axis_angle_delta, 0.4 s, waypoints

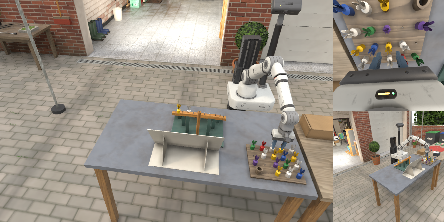R 708 70 114, -1 0 -100, -5 -100 0, 42. Base. Camera 1703 -465 1126, -78 -10 -62, -11 99 -1

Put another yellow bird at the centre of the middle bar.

position: 0.0 0.0 -8.4; rotation: 0.04 -0.28 0.96 0.5
base: 0.0 0.0 0.0
